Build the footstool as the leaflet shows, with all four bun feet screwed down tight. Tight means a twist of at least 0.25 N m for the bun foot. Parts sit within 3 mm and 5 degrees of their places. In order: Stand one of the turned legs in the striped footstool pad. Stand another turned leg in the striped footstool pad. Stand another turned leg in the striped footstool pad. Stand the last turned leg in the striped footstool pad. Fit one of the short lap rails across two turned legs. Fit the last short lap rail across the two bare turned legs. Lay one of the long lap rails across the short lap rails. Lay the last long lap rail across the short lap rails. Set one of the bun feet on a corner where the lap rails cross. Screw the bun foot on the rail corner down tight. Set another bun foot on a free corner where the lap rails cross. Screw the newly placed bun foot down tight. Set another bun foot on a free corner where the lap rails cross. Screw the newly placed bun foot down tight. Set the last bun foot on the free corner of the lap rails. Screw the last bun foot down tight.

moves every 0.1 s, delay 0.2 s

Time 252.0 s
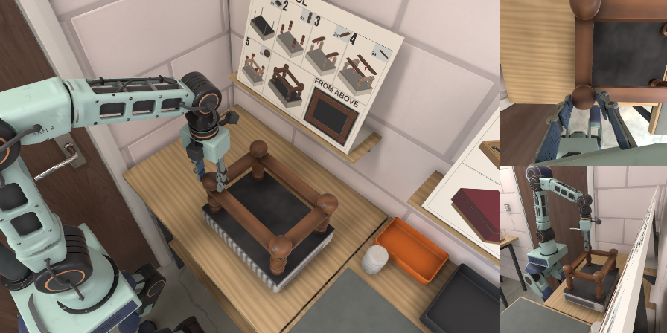C551 R477675384499600501586502448049e411580333

hold
R500500500500500500500
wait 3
R500500500500498500515
R500500502500487499509
R500500503499475498500
R500500502499461499500
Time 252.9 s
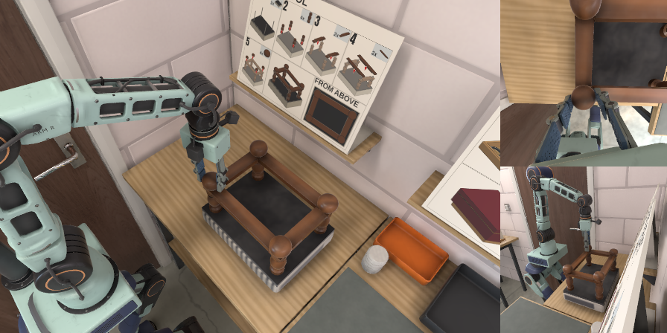C551 R477675385499600501589501455055e411580333

R500500501500450500500
R500500500501445500500
R500500500501444500500
R500500500500443501500
R500500500500443501500
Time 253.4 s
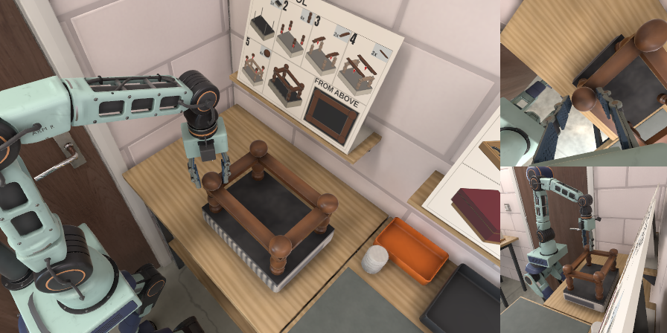C551 R477675385501600501590499543058e411580333

R500500500500444500500
R500499500500444500500
R500500500500443501500
R500500500500443501500
R500500500501444501500
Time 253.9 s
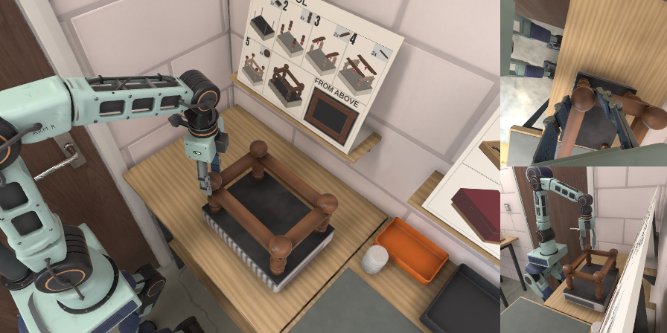C551 R477675385500600500505500600058e412580334

R500500500501444501500
R500500500500445500500
R500500500500445500500
R500500500500444500500
R500500500500444500500
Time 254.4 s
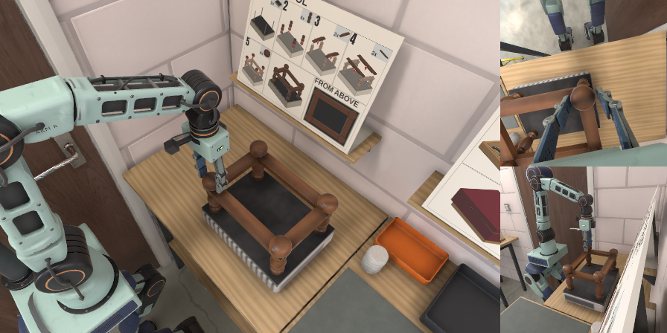C551 R477675385499600500415499552058e412580334

R500500500500443501500
R500500500500444501500
R501500500500444500500
R500500500501448500500
R500500499500468500500
